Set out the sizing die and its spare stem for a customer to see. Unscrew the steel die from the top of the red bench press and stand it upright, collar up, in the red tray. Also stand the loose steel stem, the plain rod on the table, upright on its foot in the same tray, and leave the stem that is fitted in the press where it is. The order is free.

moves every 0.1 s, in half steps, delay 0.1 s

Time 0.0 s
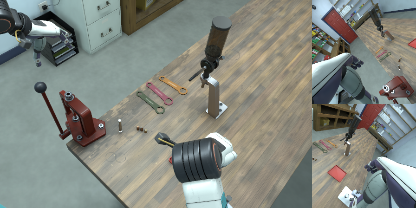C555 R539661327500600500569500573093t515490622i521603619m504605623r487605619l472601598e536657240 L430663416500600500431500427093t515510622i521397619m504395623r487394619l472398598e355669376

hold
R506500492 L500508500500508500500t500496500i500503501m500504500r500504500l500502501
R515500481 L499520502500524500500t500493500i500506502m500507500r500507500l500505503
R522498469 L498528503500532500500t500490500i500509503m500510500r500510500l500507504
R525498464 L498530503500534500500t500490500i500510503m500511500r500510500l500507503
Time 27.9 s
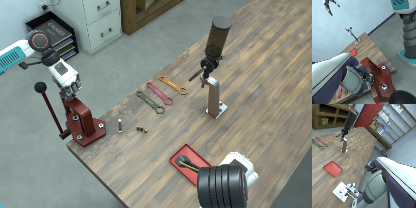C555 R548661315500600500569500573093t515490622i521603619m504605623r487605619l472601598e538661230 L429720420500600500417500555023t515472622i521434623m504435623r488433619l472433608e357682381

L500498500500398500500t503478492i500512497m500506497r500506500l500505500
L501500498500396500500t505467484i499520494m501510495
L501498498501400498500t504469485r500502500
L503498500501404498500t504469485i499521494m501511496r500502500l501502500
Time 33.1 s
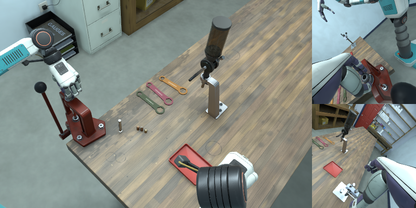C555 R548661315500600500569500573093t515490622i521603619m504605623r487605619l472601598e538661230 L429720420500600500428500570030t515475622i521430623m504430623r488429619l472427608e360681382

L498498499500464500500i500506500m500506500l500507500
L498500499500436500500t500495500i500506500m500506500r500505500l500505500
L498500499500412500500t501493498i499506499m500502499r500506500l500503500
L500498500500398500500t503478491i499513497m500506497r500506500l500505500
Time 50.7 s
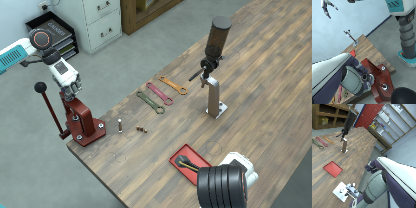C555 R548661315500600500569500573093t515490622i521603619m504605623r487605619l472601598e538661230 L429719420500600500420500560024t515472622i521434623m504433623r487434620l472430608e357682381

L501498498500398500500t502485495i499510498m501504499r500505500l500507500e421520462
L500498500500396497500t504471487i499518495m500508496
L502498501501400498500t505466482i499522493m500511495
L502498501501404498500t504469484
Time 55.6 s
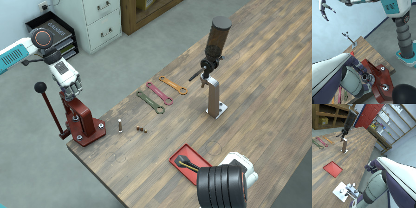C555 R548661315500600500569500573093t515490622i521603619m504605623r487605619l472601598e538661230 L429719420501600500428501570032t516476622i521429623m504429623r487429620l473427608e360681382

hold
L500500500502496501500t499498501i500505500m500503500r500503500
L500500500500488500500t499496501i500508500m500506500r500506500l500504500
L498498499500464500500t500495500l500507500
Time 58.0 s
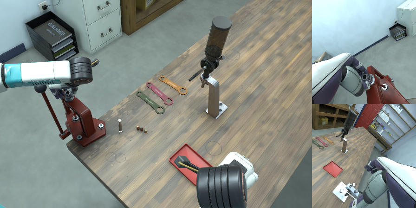C555 R548661315500600500569500573093t515490622i521603619m504605623r487605619l472601598e538661230 L429719421500600500593500462019t514471622i522436623m504437622r487442620l473440608e377666382

L499492502500482500500t506475490i499516496m500506498e516484495
L500492500e507492498
hold
Lt505478491i498514496m501505498
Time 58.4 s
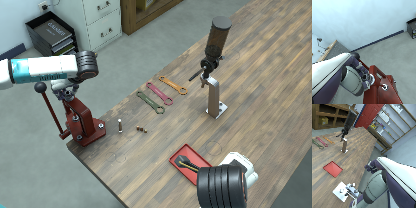C555 R548661315500600500569500573093t515490622i521603619m504605623r487605619l472601598e538661230 L429718421500600500598500480019t514471622i522437623m503437623r487442620l473440608e381663381

Lt504485495i499509498m500503499
L500496500500502500500t501495499i500502500m500501500
L500498500500508500500t500500499i501500500m500499500
L500500500500518500500t500500499i500499500r500499500l500499500
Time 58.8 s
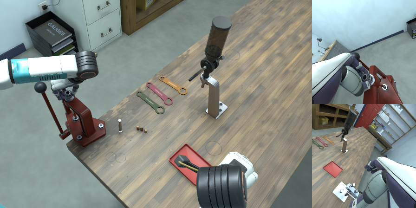C555 R548661315500600500569500573093t515490622i521603619m504605623r487605619l472601598e538661230 L429718421500600500598500479021t514472622i522436623m503437623r487442620l473440608e380663381

L500502500500532500500t500500499m500499500r500498500l500498500
L500502500500560500500t500501500i500499500m500499500r500498500l500498500
L501500498499584502500t500503500i500497500m500496500r500496500l500496500
L500498497498598499500t500506501i500493500m500493500r500491500l501493500e423508486
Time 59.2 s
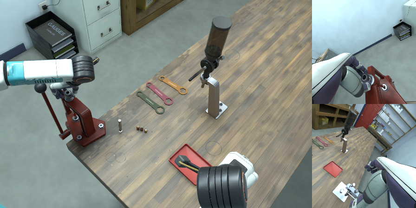C555 R548661315500600500569500573093t515490622i521603619m504605623r487605619l472601598e538661230 L429719421500600500589500454023t514473621i522435623m503435623r487440620l473438608e375664381

L500498497498606499500t501504501i500495500l500490500
L501500496500610500500t501501500m500498500r500493500l500492500e400558486
L500500497500610500500
L498500499500608500500t500498500i499500500
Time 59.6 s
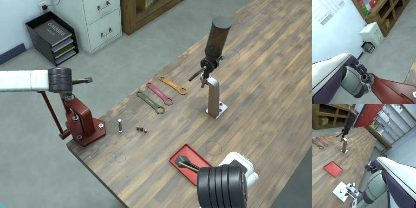C555 R548661315500600500569500573093t515490622i521603619m504605623r487605619l472601598e538661230 L430719420500600500520500402033t515477622i522429623m503429623r487430620l473428608e351674376

L498498499501608498500t500499500
L498500496498606499500
L497500498498602499500
L497500500498596499500
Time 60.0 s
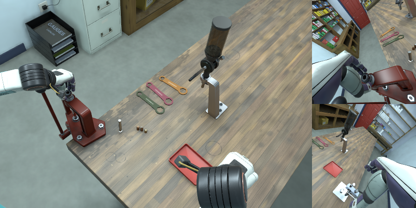C555 R548661315500600500569500573093t515490622i521603619m504605623r487605619l472601598e538661230 L430718420499600500451500413032t515476622i521429623m503429623r487429620l473427608e340684372

L497500500498592499500e494504495
L497500500498592499500
L497498500498594499500
L497500500498598499500e544494529
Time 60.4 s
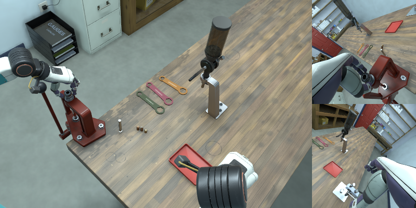C555 R548661315500600500569500573093t515490622i521603619m504605623r487605619l472601598e538661230 L429718420499600500406500466032t515476622i521429623m503429623r487429620l473427608e338686371

L500500500498604499500
L500502500500604500500
L500498500500596500500
L498498499500578500500e573478526
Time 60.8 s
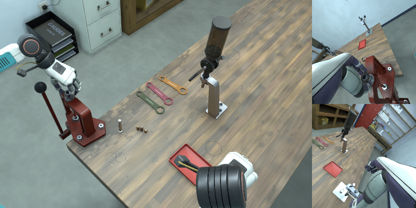C555 R548661315500600500569500573093t515490622i521603619m504605623r487605619l472601598e538660230 L429719420500600500413500549032t515476622i521429623m503429623r487429620l473427608e355682380

L498500499500542500500
hold
hold
L500498500502500501500
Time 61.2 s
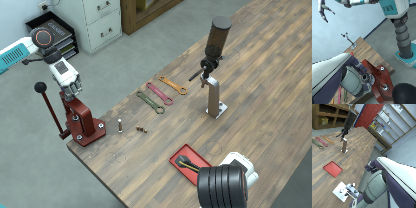C555 R548661315500600500569500573093t515490622i521603619m504605623r487605619l472601598e538661230 L429719420501600500429501570032t515476622i521429623m503429623r487429620l473427608e360680382

Lt500497500i500506500m501503500r500504500
L500500500500496500500t500495500i500508500m501505500r500506500l500504500
L498500499500484500500t500495500i500508499m500505500r500506500l500507500
L498500499500458500500t500495500m500505500r500505500l500505500
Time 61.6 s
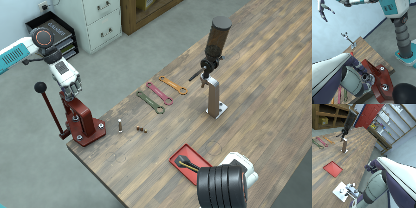C555 R548661315500600500569500573093t515490622i521603619m504605623r487605619l472601598e538661230 L429719420500600500427500568024t515473622i521434623m504433623r487434620l473429608e359681381

L498498499500432500500t500497499m500501500r500505500l500503500
L498498499500408500500t502482493i500511497m500503498r500504500l500505500
L500500500500396500500t504469485i499520494m500508496l500505500
L500498500501398498500t505465481i499524492m500511495
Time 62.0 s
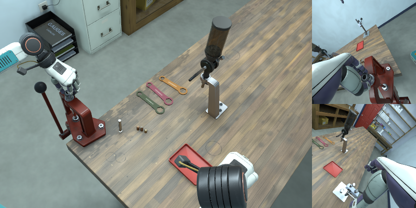C555 R548661315500600500569500573093t515490622i521603619m504605623r487605619l472601598e538661230 L429719420499600500404499529020t515470622i521436623m504434623r487439620l473435608e348684377

L502498501501402498500t505467483
L503498502500404500500t504467483i498525492m501513495r500502500l500502500
L504498501500404500500t504468483i497523492e487498490
L502500501500402500500t504471486i497520494m501510497
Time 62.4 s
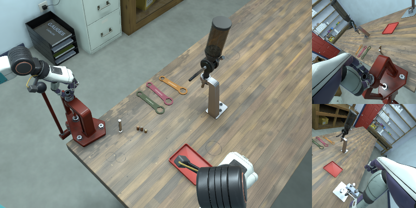C555 R548661315500600500569500573093t515490622i521603619m504605623r487605619l472601598e538661230 L429719420500600500410500456017t515468621i523437623m503436622r487440620l473438608e338688371

L502500501500402500500t504477490i497515495m501506498
L503500502500398500500t505486495i495510497m501504499e541464522
L500500503500392500500t505491497i497507498m501502499
L499500504499390502500t504494498i498506498
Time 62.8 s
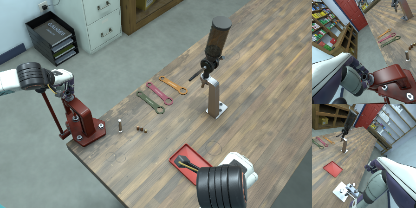C555 R548661315500600500569500573093t515490622i521603619m504605623r487605619l472601598e538661230 L430718420501600500464500407017t513469621i523438623m503435622r487442620l473440608e342684373

L499500504499390502500t502493498m501504499e594446532
L499500502499390502500t501486496i499510498
L497500500500390503500t502475490i499515496m500507498
L498500499499390502500t504465483i499521493m500510496e596458513
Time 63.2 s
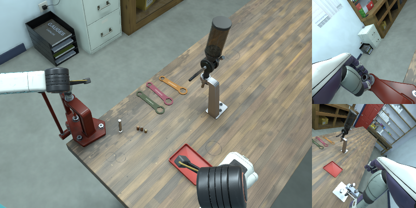C555 R548661315500600500569500573093t515490622i521603619m504605623r487605619l472601598e538661230 L430718421501600500545499410019t516470622i521437623m504436623r487442620l473440608e360674380

L497498500499394502500t503468484e588456504
L497496500500412500500t503470486r500501500l500501500e570462498
L497494500502442501500t502474488i497517494e546472495
L497492498500470500500t502478491i497515495m501508497
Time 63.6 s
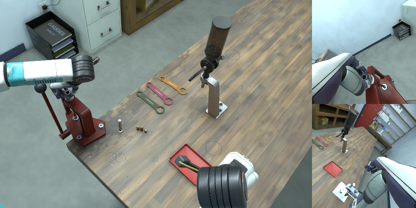C555 R548661315500600500569500573093t515490622i521603619m504605623r487605619l472601598e538661230 L430718421500600500594500466016t516468621i523438623m504435623r487442620l473440608e378665382

L498492499500488500500t502482493i498512497m501506498
Lt501485495i499511497
Lt500487496i500510498
Lt500490497i500508498m500504499
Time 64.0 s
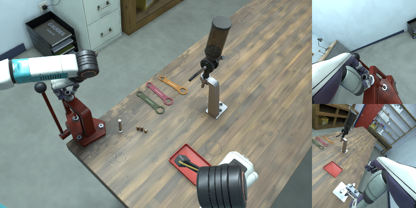C555 R548661315500600500569500573093t515490622i521603619m504605623r487605619l472601598e538661230 L429718421500600500598500480018t516469622i521438623m504436623r487443620l472441608e381664381

L500496497t500494498i500504499m500502499
L500498497500504500500t500499500i499500500m500499500
L501500496500510500500t500499500i499499500r500499500l500499500e495492496
L500502497500522500500t500500499i499499500m500499500
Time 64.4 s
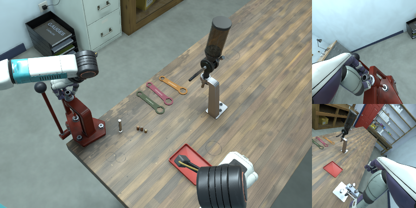C555 R548661315500600500569500573093t515490622i521603619m504605623r487605619l472601598e538661230 L429718421500600500598500478020t517471622i521437623m504435623r487443620l472441608e381664381

L500502497500542500500t500500499i500499500m500499500r500498500l500498500
L500502497498568499500t500501500m500499500r500498500l500498500
L500500497498588499500t499504500i500496500m500495500r500495500l500495500e430506489
L500500497500600500500t498507500i500493500m500493500r500492500l500490500
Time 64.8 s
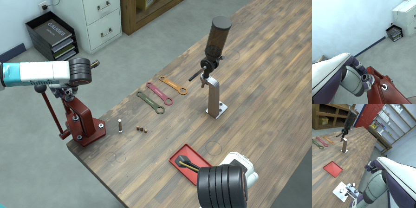C555 R548661315500600500569500573093t515490622i521603619m504605623r487605619l472601598e538661230 L429718421500600499581500442024t517473622i521434623m504433623r487440620l472438608e374664380

L501500498500608500500t498505500m500495500r500489500l500490500
L501498498500610500500t499501500i500497500m500499500
L500498497501610498500i501500500m500501500l500496500
L498498496500610497500t500498500i500501500
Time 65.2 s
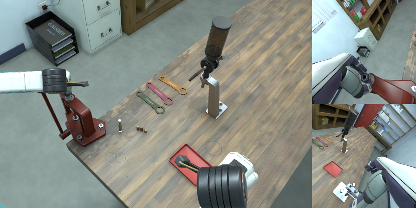C555 R548661315500600500569500573093t515490622i521603619m504605623r487605619l472601598e538661230 L430718420499600500514500401034t515478622i521428623m504428623r487429620l472428608e355670377

L497500498498608499500l500499500
L497500500500604500500
L497500500500598497500
L498500499498594499500
